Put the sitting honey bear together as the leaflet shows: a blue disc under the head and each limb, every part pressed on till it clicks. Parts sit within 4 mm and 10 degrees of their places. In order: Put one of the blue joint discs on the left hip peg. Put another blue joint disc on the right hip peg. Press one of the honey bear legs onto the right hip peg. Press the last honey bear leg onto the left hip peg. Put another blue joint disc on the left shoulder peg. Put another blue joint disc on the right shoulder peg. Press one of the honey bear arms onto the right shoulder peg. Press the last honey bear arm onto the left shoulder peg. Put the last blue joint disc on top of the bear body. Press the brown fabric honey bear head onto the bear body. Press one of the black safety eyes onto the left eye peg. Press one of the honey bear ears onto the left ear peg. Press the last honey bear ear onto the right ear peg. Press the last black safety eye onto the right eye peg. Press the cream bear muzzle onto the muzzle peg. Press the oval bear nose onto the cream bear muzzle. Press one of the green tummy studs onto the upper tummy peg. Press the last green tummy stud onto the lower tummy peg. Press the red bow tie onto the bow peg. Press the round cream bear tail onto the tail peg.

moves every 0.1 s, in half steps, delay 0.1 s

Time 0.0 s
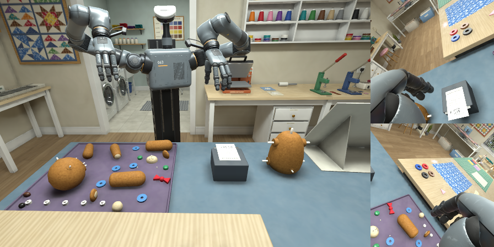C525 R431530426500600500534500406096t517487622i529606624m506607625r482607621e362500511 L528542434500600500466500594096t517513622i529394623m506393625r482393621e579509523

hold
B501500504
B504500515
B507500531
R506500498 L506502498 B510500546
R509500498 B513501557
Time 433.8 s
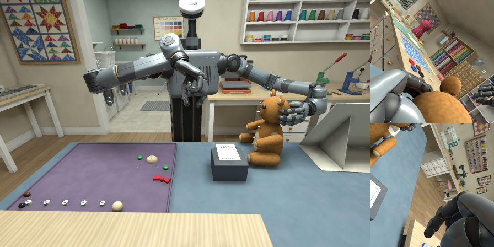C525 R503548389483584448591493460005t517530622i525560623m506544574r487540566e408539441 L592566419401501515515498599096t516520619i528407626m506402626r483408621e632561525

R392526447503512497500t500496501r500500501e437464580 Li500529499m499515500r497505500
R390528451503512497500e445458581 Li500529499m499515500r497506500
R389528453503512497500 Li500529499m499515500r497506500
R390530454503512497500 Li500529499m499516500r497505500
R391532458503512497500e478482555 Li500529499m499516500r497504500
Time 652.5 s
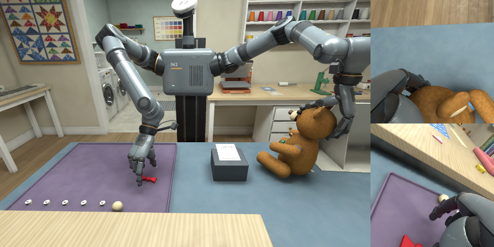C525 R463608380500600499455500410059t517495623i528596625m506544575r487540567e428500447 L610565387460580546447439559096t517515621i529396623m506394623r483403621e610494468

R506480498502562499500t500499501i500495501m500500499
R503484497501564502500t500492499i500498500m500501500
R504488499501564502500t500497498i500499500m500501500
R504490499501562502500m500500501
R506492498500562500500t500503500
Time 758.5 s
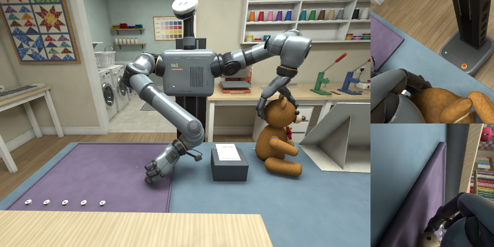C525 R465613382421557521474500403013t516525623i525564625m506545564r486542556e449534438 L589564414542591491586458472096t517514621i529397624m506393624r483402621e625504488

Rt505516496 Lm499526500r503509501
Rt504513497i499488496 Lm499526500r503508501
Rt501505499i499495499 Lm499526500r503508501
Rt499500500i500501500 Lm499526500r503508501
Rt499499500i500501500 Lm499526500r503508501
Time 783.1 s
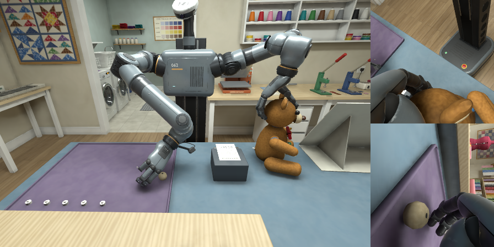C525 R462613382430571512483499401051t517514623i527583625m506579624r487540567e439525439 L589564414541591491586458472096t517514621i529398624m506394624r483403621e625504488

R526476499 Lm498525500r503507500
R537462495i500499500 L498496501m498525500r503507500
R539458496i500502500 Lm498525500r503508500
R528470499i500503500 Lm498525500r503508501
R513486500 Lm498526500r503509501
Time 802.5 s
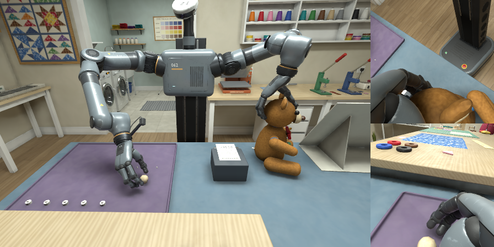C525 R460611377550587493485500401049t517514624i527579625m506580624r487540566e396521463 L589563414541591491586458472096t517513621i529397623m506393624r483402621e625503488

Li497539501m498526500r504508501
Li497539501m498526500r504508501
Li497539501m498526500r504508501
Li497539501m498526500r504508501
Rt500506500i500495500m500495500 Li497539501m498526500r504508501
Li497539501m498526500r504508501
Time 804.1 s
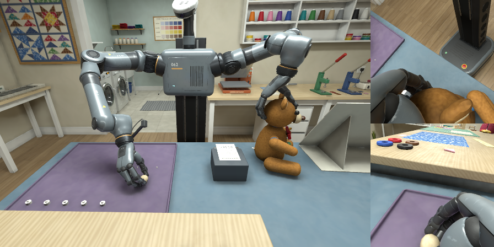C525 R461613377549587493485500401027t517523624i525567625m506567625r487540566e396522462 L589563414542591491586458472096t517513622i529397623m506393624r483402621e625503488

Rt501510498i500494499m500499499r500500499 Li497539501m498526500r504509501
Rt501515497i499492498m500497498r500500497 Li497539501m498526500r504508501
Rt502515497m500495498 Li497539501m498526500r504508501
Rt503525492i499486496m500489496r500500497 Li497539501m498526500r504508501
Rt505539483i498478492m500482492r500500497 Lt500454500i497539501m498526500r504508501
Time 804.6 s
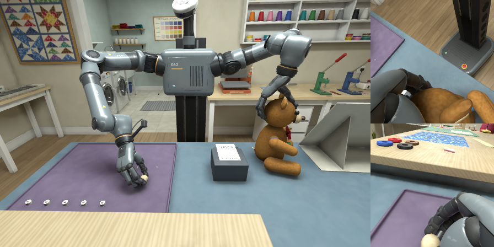C525 R461613377549587493485500401024t516526623i525566625m506567624r487540564e396522462 L589563414542591491586458472096t517513622i529397623m506393624r483402621e625503488

Rt507545477i498474489m500478489r500500497 Li497539501m498526500r504508501
Rt507545477i498473489m500477489r500500497 Li497539501m498526500r504508501
Rt506539482i498476491m500480491r500500497 Li497539501m498526500r504508501
Rt505532487i498480493m500483493 Li497539501m498526500r504508501
Rr500501498 Li497539501m498526500r504508501
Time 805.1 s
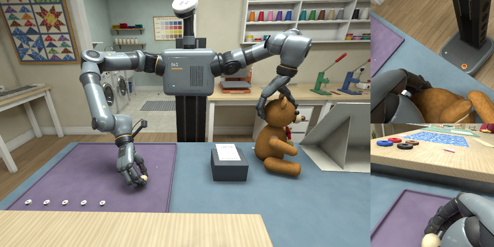C525 R461613377549587493485500401021t516528623i525566625m506567624r487540559e396522462 L589563414542591491586458472096t516513621i529397623m506393624r483401621e625503488

Rr500501498 Li497539501m498526500r504508501
Lt501454500i497539501m498526500r504508501
R500484503 Li497539501m498526500r504508501
R500456503r500502499 Li497539501m498526500r504508501
R503424503 Li497539501m498526500r504508500
R508396506 Lt502454500i497539501m498526500r504508500
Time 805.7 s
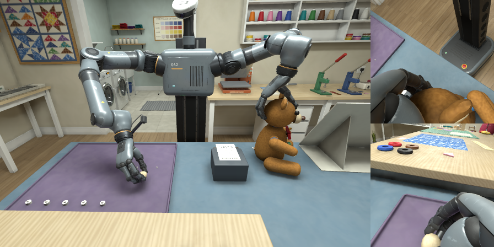C525 R461609377549587493485500401022t516528623i525566625m506567624r487542557e396520463 L589563414542591491586458472096t516513621i529397623m506393624r483401621e625503488

R515382511500502497500t506535485i498478492m500482492 Li497539501m497526500r504508501
R523378517499504496500t507539482i498476491m500480491e492446533 Li497539501m497526500r504509501
R535380523499504496500t507543478i498474489m500478489e498448528 Li497539501m497526500r504509501
R547388531500504494500t507545477i498473489m500477489e502452524 Li497539501m497526500r504508501
R561398538500506494500 Lm497526500r504508501
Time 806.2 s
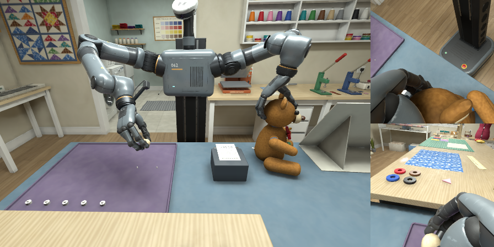C525 R468575381551585490482500402021t516528623i525566625m506566624r486543556e392506472 L589563414542591491586458472096t517513622i529397623m506393624r483402621e625504488

R571412547500508494500t508544477 Lm497526500r504508501
R585426554498508494500 Lm497526500r504508501
R593446560498508494500 Lm497526500r504508501
R598466566499510493500 Lm497526500r504508501
R602484571499510493500 Lm497526500r504508501
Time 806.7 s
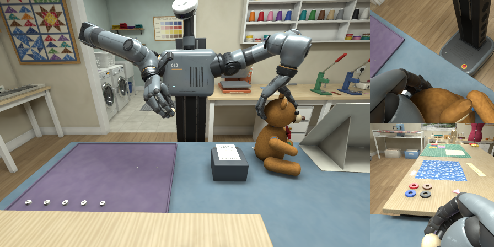C525 R491554394555582485474500403021t516528623i525565625m506566624r486543556e397495473 L589563414542591491586458472096t517513622i529397623m506393624r483401621e625504488

R602502571499508493500e563470454 Lm497526500r504508501
R601518569499508493500t507541480i498475490m500479490 Lm497526500r504508501
R598532569498510494500t508544477i498473489m500477489 Lm497526500r504508501
R597544568498508494500t507539482i498476491m500480491 Lm497526500r504508500
R594554562499508493500t506535485i498479492m500482492 Lm497526500r504508500
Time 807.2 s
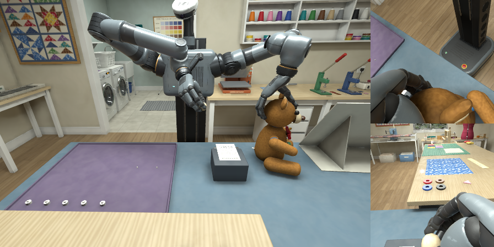C525 R519558413558578479466500406021t516528623i525565625m506566624r486543556e415488459 L589563414542591491586458472096t517513622i529397623m506393624r483401621e625504488

R592566556499508493500t506532487i498480493m500483493 Lm497526500r504508501
R589574546498506494500e628538449 Lm497526500r504509501
R585580538498506494500t506537483i498477491m500481491e628548462 Lm497526500r504509501
R581586531499506496500t505535485i498478491m500483492 Lm497526500r504508501
R578594521499504496500t505539482i498476490m500481491 Lm497526500r504508501
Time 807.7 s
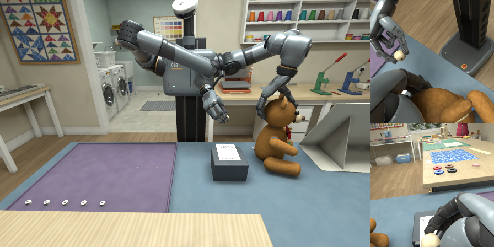C525 R544578426561575474460501408021t518528623i525566625m506566624r486543556e449497444 L589563414542591491586458472096t517513622i529397623m506393624r483402621e625503488

R574598510499504496500t506543479i498473489m500479490 Lm497526500r504508501
R569600501t506544477i498472488m500478489 Lm497526500r504508501
R559586495 Lm497526500r504508501
R540564492 Lm497526500r504508501
R522540492500502500500e518548503 Lm497526500r504508501
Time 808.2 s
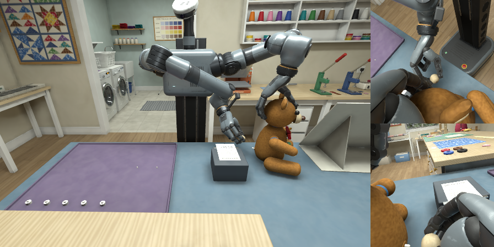C525 R563603427562573472457501410021t517528623i525565625m506566624r486543556e474518443 L589563414541591491586458472096t517513622i529397623m506393624r483401621e625503488

R507516496 Lm497526500r504508501
R499504498t507542479i498474489m500479490 Lm497526500r504508500
Rt506536484i498478491m500482492 Lm497526500r504508500
Rt505532487i498480493m500484493 Lm497526500r504508500
Lm497526500r504509501
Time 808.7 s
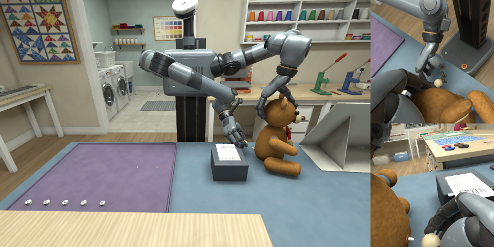C525 R565607426562573471457501410021t517528623i525565625m506566624r486543556e477524443 L589563414542591491586458472096t517513622i529397623m506393624r483402621e625504488

L498498501m497526500r504509501
L498506501m497526500r504509501
L498514501m497526500r504509501
L501520502m497526500r504509501
L504522499m497526500r504509501
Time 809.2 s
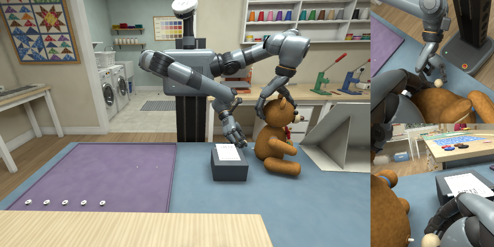C525 R565606426562573471457501410021t517528623i525566625m506566624r486543556e477524443 L588564415542590491586457473096t517513621i529397623m506393624r483402621e625503488

Lm497526500r504508501
Lt501452500i497536502r500507501
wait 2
R505502496500498500500 L506522498
R505502493e493512495
R504504492e489518493
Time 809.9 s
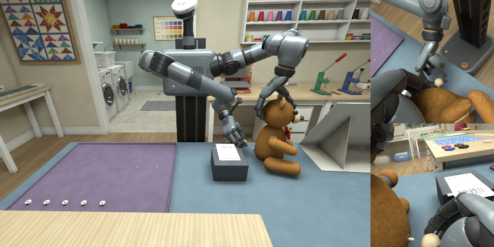C525 R565607426562573472457501410022t517528623i525566625m506566624r486543556e477524443 L588564415542590490586457473096t518513621i529397623m506393624r483402621e625503488

R504504492500500497500e488518495
R505504493e490512495
R505504493e496508498
R505506493500498500500
R505506493
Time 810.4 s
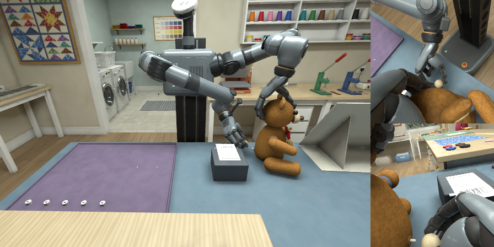C525 R565607425563572472457501410021t517528623i525566625m506566624r486543556e474528442 L588564415542590490586456473096t518513621i529397623m506393624r483402621e625503488

R504504492499500498500
R505504493e492510496
R505504493502498499500e489512496
R504504492e493506498
R504506492
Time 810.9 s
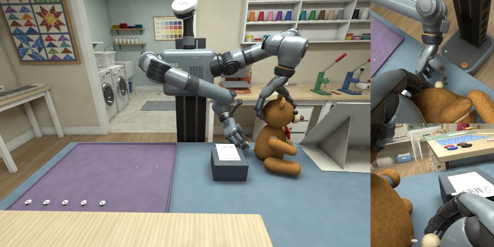C525 R566608424564571472459501409021t517528623i525566625m506566624r486543556e473530442 L588564415542590490586456473096t518513621i529397623m506393624r483402621e625503488

R505506493499500498500
R505504493
R504504492
R505504490500498500500
R506504492
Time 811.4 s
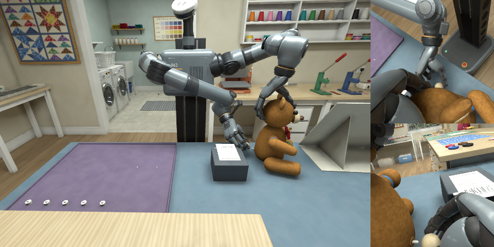C525 R567608423565571472459501409021t517528623i525566625m506566624r486543556e473531442 L588564415542590490586456473096t518513621i529397623m506393624r483402621e625503488

R506504492502500499500
R508506494t503532487i498479492e494516500
R508506494e492524499
R505506493500500500500e492522499
R504504492e494512500
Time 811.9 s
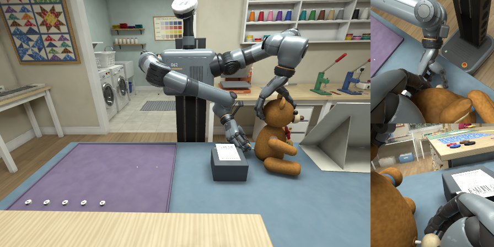C525 R568609422566570472459502409022t517528623i525566625m506566624r486543556e472534442 L588564415542590490586456473096t518513621i529397623m506393624r483402621e625503488

R505506493
R505506493
R505506493e494512500
R505504493e489520499
R506504495e493520501
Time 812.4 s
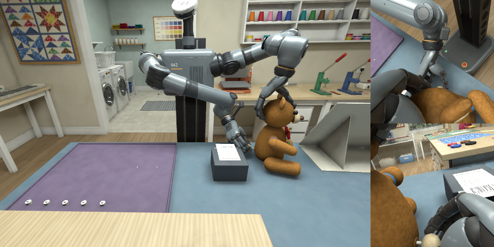C525 R569610421566570472460502409022t516528623i525565625m506566624r486543556e472537442 L588564415542590490586456473096t518513621i529397623m506393624r483402621e625503488

R509502495e497520503
R509502495e497518503
R510504494t506537484i498477491m500482492e497516503
R512502495t505532487i498480492m500484493e497518503
R510502494e500514503
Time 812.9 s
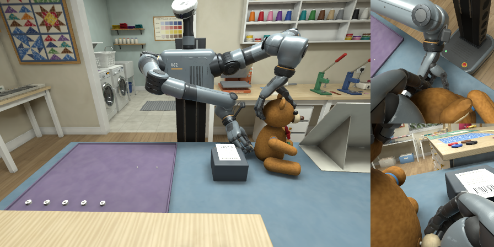C525 R570610421566570472459502409021t516528623i525565625m506566624r486543556e470542442 L588564415542590490586456473096t518513621i529397623m506393624r483402621e625503488

Re498506501
R503504497t506538483i498477491m500481491
Rt506539483
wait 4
R505502496t507544478i498473489m500478489
R512502492t508545477
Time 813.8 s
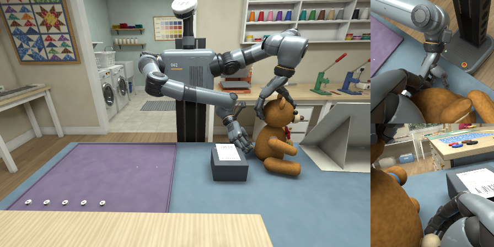C525 R571610421566570472459502409021t516528623i525565625m506566624r486543556e470544443 L588564415543590490586456473096t518513621i529397623m506393624r483402621e625503488

R519502492
R521502490
R519504492
Rt508546476i498475490m500479490 L507524496
L506524498
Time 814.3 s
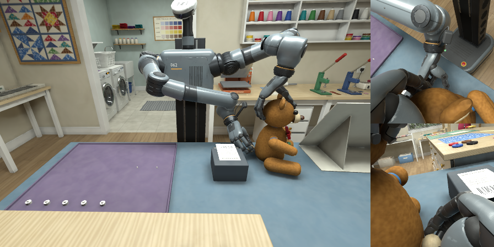C525 R571610420565570472459502409021t515527623i525564625m506566624r486543556e471544443 L588564415543589489585455473096t518513621i529397623m506394624r483402621e625503488

hold
hold
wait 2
R519504492
R521504490
R523504491
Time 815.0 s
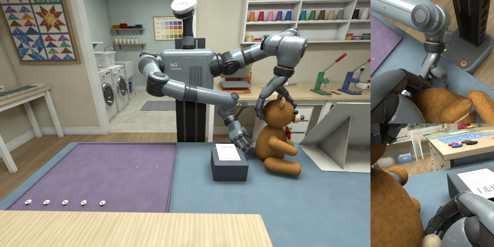C525 R572610420565570472458502409021t514528623i525564625m506566624r486543556e471544443 L588564414544589489585455473096t518513621i529397623m506394624r483402621e625503488

hold
R520504493
R519506492
hold
R520508493
R522506492
hold
R520504493
R520502493
hold
R522500492
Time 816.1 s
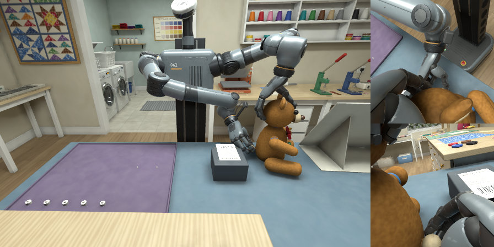C525 R572610420565571471458502409021t514528623i525564625m506566624r486543556e472544443 L588564414544589489585455473096t518514621i529397624m506394624r483403621e625503488

hold
R520500493
hold
R520502493
hold
R520504493
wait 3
R522504492
R525504492
hold
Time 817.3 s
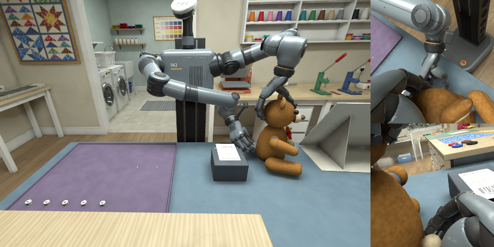C525 R572610420565571471458502409021t514528623i525564625m506566624r486543556e472544444 L589564414544589489585454473096t519514621i529397624m506394624r483403621e625503488

R525504492
hold
R523506493
R523508493
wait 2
R523506493
R523504493
R523502493
R523500493
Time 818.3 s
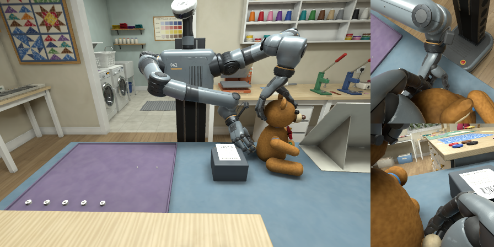C525 R573610419565570471458501409021t514528623i525564625m506566624r486543556e473544444 L589564414545589489585454474096t519514621i529398624m506395624r483403622e625503488

hold
R522498495
R522498495
R523500493
hold
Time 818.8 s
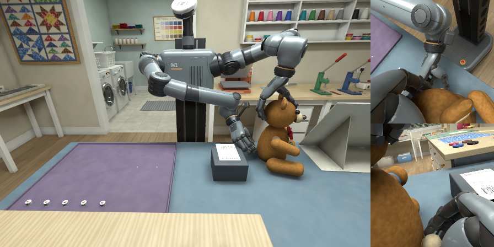C525 R573610419564571471458502409021t513528623i525564625m506567624r486543556e473544444 L589564414545589489585454474096t519514621i529398624m506395624r483403622e625503488

R522502495
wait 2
R504504499500498500500
R503504500499496498500e486512499
R500504500e480518498
R493504504e480518498
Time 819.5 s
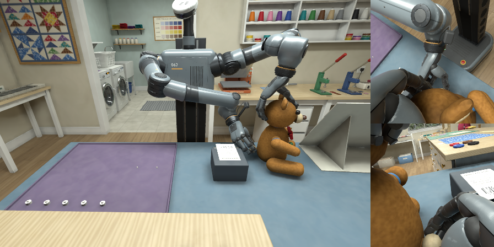C525 R573610419565570471459501409021t514528623i525565625m506567624r486543556e472545444 L589564414544589489585454474096t519514621i529398624m506395624r483403622e625503488

R494504502
R497504500
L500522503
hold
hold
Rt507544477i498473489 L498526501
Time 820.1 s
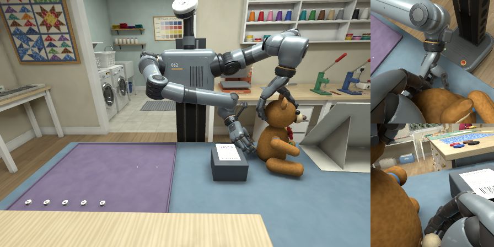C525 R572610420566570472459501409021t515529623i525565625m506567624r486543556e469547443 L589564414544589489585455473096t519514621i529398624m506395624r483403622e625503488

L500528503
hold
L500530503
L500528503
hold
hold
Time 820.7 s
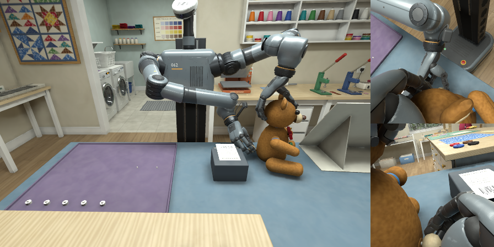C525 R572610420566570472459501409021t514529623i525565625m506567624r486543556e469547443 L589564414544589489585455473096t519515621i529398624m506395624r483403622e625503488

L500526503
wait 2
R502504499
R503504497
R505504496
R507504496
R500502497
hold
R500504497
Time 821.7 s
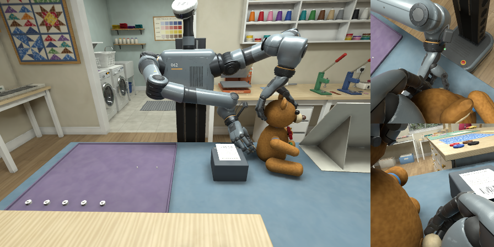C525 R572610420566570472459501409021t513529623i525565625m506567624r486543556e470547444 L589564414544589489585454473096t519515621i529398624m506395624r483403622e625503488

hold
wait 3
R503504497502498499500
R505502496
R506502495 L501526502
R509502495
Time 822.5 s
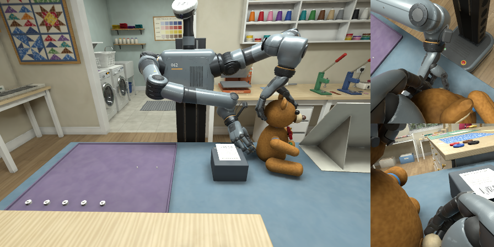C525 R572610420566570472459502409021t513529623i525565625m506567624r486543556e469547443 L589564414544589489585455473096t519515621i529398624m506395624r483403622e625503488

R510502494
R502502496500500500500
hold
hold
hold
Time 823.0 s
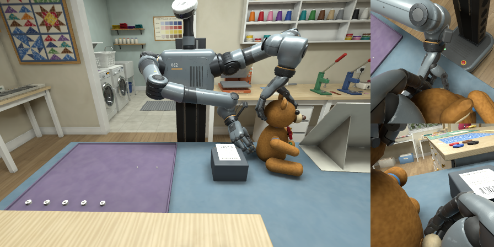C525 R572610420566570472459502409021t513529623i525565625m506567624r486543556e470547444 L589564414544589489585455473096t519514621i529398624m506395624r483403622e625503488

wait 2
R502504496500498500500t506533487i498481493m500483493
Rt502510498i500494499m500495499
Rt500499500i500501500m500501500
Rt499499500i500501500
Rt499499500i500502500m500502500
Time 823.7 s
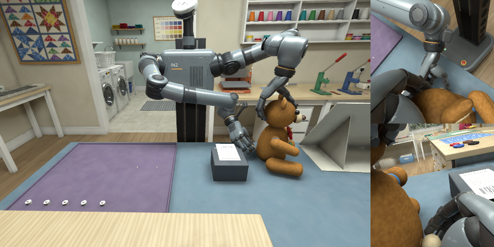C525 R572610420566570472459501409025t514526623i525566625m506568624r486543556e469547443 L589564414544589489585455473096t519514621i529398624m506395624r483403622e625503488

Rt499499500i500502500m500502500
R502502496t501494499i501506499m500506500r500499502
Rt502492500i501508499m500509500r500498506
Rt503495500i501505500m500506500r500497506
Ri500502500m500501500r500498507
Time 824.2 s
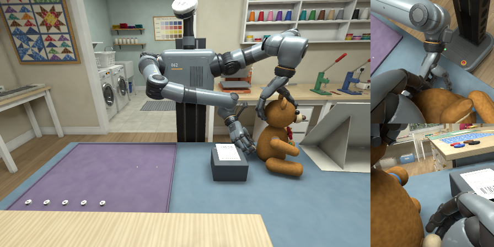C525 R573610420566570472460501408039t514519623i526574625m506576625r487541560e470547443 L589564414544589489585455473096t519514621i529398624m506395624r483403622e625503488

Rm500497500r500499505
hold
Rt501501500r500500502
hold
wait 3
R497502497
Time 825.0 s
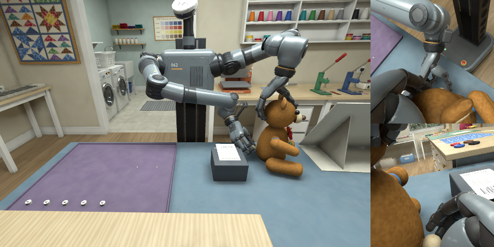C525 R573610420566570472460501409038t517520623i526574625m506574624r487540567e470547443 L589564414544589489585455473096t519514621i529398624m506395624r483403622e625503488

R496502498
hold
R500504497
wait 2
R500502497
Rt500499500
Rt500504500i500495500m500495500
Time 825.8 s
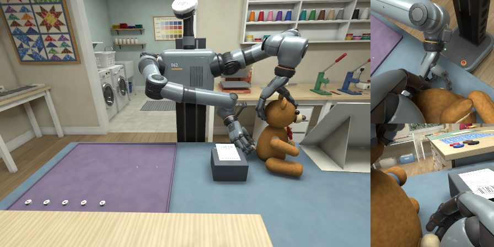C525 R572610420566570472460501409038t517520623i526574625m506574624r487540567e469547443 L589564414544589489585455473096t519514621i529398624m506395624r483403622e625503488

R499502496
R497504497i500495500m500495500
Rt500503500i500495500m500495500
Rt500503500i500495500m500495500
R502502496t500503500i500499500m500495500
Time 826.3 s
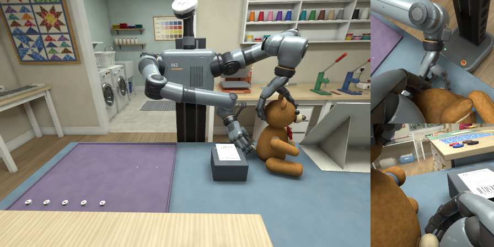C525 R571610420566570472460501409028t517524623i525568625m506567625r487540567e468547443 L589564414544589489585455473096t519514621i529398624m506395624r483403622e625503488

Rt500499500i500499500m500499500
Rt501513497i499493498m500495497r500500499
Rt502524493i499487496m500489495r500500497
hold
Ri499487496m500489496r500500497
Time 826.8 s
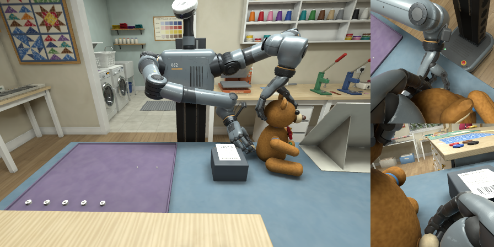C525 R571610420566570472460501409023t517526623i525566624m506565624r487540565e469547443 L589564414544589489585455473096t519514621i529398624m506395624r483403622e625503488

Rr500500497
Rr500500497
Rr500500497
hold
Rr500501497
hold
R502504493
Rr500501499
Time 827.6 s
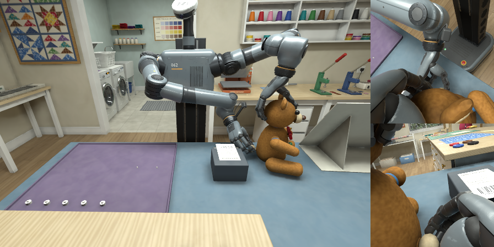C525 R571610420566570472460501409023t516526623i525566624m506565624r487541558e469547443 L589564414544589489585455473096t519514621i529398624m506395624r483403622e625503488

hold
hold
R505504493t503522493r500501499
R515504490
R522504489t503524492
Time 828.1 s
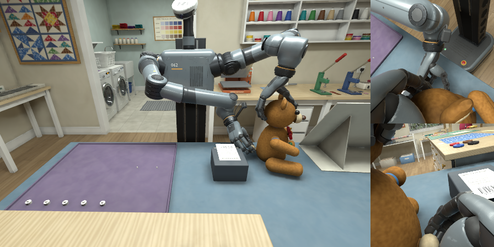C525 R572610420566570472460501409023t516526623i525566624m506565624r487542557e469547443 L589564414544589489585455473096t519514621i529398624m506395624r483403622e625503488

R527502488t504527491i499486496m500488496
Rt505530489i499486496m500487495 L501528502
R519502492t505532488i499485495m500486494
R521502490
R522502492 L503528500
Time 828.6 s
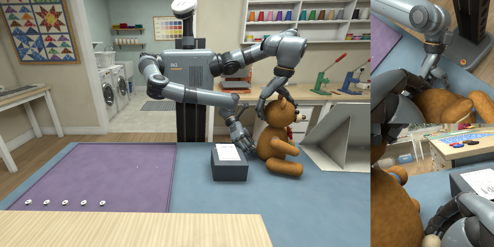C525 R573610419565570471458501409021t515526623i525564624m506564623r486543556e471547444 L589564414545589489585454474096t519515621i529398624m506395624r483404622e625503488

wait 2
R522502492
hold
R505504496500500500500
R505504496500498500500
R509504495500496500500
